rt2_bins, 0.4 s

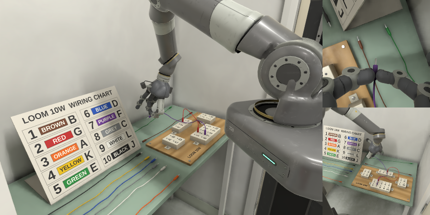R 226 -585 115, 31 -3 -95, 18 -98 9, 1, tips 0 -15 159, 30 95 176, 0 10 160, -30 102 174. Base. Camera 464 377 562, -27 -88 -38, -96 29 1

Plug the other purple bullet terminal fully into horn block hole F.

0 104 128 149 124 166 168 254 128 128 128 128 128 128 128 128 128 128 128 128 128 128 128
